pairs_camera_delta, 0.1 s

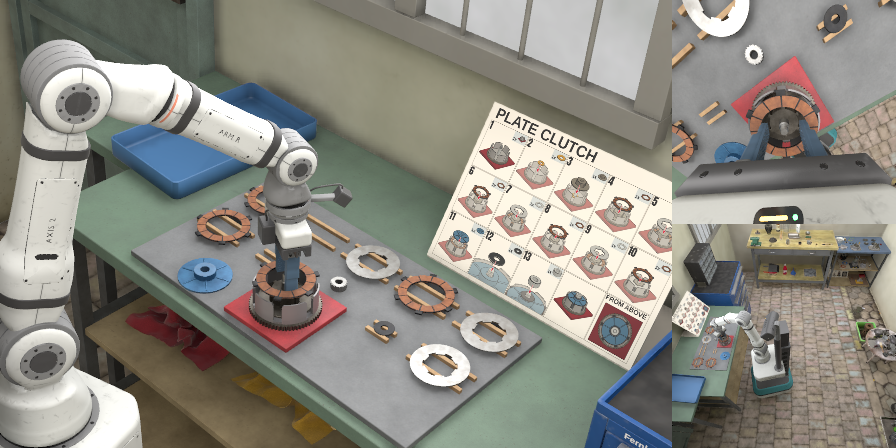R -80 81 1730, -4 81 58, 30 57 -77, 43. Base. Camera 1176, 5 -81 -59

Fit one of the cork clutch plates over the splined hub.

position x=+1 y=+3 z=+1 grip=+2 | base forward=+0 left=+0 turn_left=+0.0
